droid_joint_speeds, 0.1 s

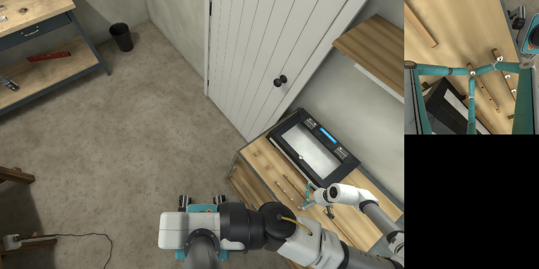R joints 69 117 -114 108 -94 46 105, 141 -564 837, 1 2 -100, 42 91 2, 17, tips 0 -15 167, 13 8 167, -13 8 167. Torso joints 448. Base. Camera 34 -12 1950, 40 1 -92, 1 -100 -1

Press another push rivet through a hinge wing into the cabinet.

[0.00, 0.00, 0.00, 0.00, 0.00, 0.00, 0.00, 0.90, 0.000, 0.000, 0.000, 0.000, 0.000, 0.000, 0.000, 0.000, 0.000, 0.000, 0.000, 0.000, 0.00]
